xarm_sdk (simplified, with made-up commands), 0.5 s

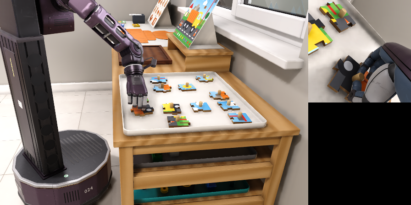R 31 -633 752, 0 0 -100, -49 -87 0, 3, tips 15 27 90, 16 48 91, 5 37 61, -8 34 54, -17 33 49. Base. Camera -492 -1239 1161, 63 65 -43, 73 -69 2
arm.set_servo_cartesian([31.2, -632.6, 752.3, -179.7, -0.1, -29.1])
arm.set_gripper_position(31)
arm.move_thumb(14.7, 26.7, 89.9)
arm.move_index(15.7, 48.0, 91.1)
arm.move_middle(5.1, 36.5, 60.9)
arm.move_ring(-8.1, 34.2, 54.2)
arm.move_little(-17.4, 33.1, 49.0)
base.move(0.0, 0.0, 0.0)

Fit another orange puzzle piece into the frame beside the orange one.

arm.set_servo_cartesian([66.3, -610.1, 800.4, -179.9, 0.1, -19.1])
arm.set_gripper_position(0)
arm.move_thumb(15.4, 30.3, 88.5)
arm.move_index(16.4, 45.0, 89.5)
arm.move_middle(5.1, 36.5, 56.5)
arm.move_ring(-8.1, 34.1, 50.1)
arm.move_little(-17.5, 33.1, 45.9)
base.move(-0.1, -0.1, 0.0)
